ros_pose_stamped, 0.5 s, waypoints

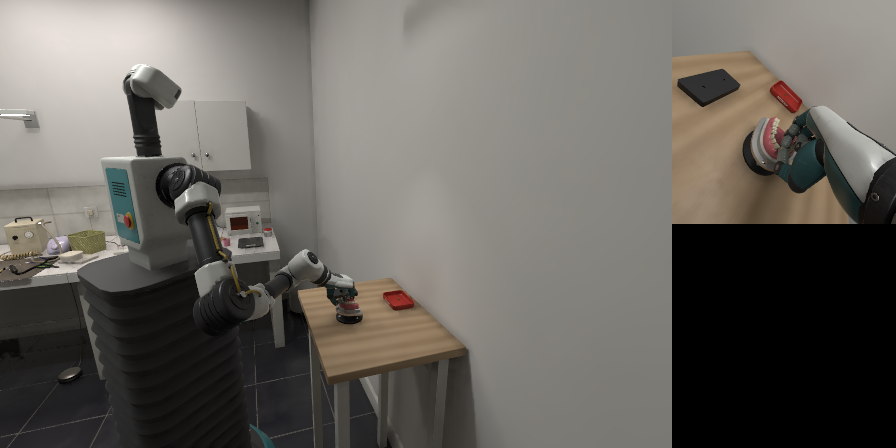R 348 -412 920, 17 -8 -98, 88 -44 19, 0, tips 18 36 106, 19 52 107, 6 44 65, -10 42 58, -22 41 53. Base. Camera -430 -959 1441, 78 58 -25, 59 -81 -2
pose: {position: {x: 0.3477, y: -0.4118, z: 0.9196}, orientation: {x: 0.848, y: 0.522, z: 0.048, w: 0.079}}
gripper: {position: 0.0000}
thumb: {thumb_x: 0.0177, thumb_y: 0.0365, thumb_z: 0.1065}
index: {index_x: 0.0195, index_y: 0.0523, index_z: 0.1073}
middle: {middle_x: 0.0063, middle_y: 0.0445, middle_z: 0.0653}
ring: {ring_x: -0.0097, ring_y: 0.0418, ring_z: 0.0582}
little: {little_x: -0.0219, little_y: 0.0409, little_z: 0.0526}
base: {forward: 0.0000, left: 0.0000, turn_left: 0.000}

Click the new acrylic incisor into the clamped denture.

pose: {position: {x: 0.3472, y: -0.4118, z: 0.9199}, orientation: {x: 0.848, y: 0.522, z: 0.048, w: 0.079}}
thumb: {thumb_x: 0.0181, thumb_y: 0.0400, thumb_z: 0.1049}
index: {index_x: 0.0200, index_y: 0.0491, index_z: 0.1054}
ring: {ring_x: -0.0098, ring_y: 0.0419, ring_z: 0.0581}
little: {little_x: -0.0215, little_y: 0.0409, little_z: 0.0534}
base: {forward: 0.0000, left: -0.0002, turn_left: 0.000}
